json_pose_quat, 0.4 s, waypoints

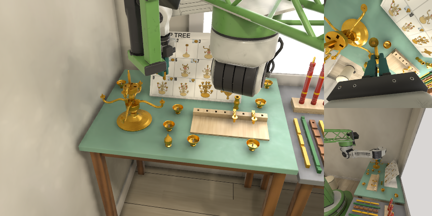R 773 -26 213, -2 -1 -100, 22 -98 1, 11. Base. Camera -120 425 765, 73 -36 -59, -47 -88 -4
{"arm": {"position": [0.773, -0.026, 0.213], "rotation": [0.004, 0.994, 0.112, -0.012], "gripper": 0.011}, "base": [0.000, 0.000, 0.000]}

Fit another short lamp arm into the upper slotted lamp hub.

{"arm": {"position": [0.826, 0.049, 0.238], "rotation": [0.000, 0.976, -0.216, -0.007], "gripper": 0.000}}
